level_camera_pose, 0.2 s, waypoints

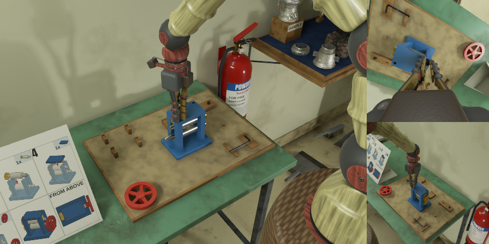R -30 698 841, 0 100 0, -47 0 -88, 10. Base. Camera 880, -1 65 76, 100 2 0
R493675460500600500453500412010 B500500500

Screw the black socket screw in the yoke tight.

R493674460500600500443500418000
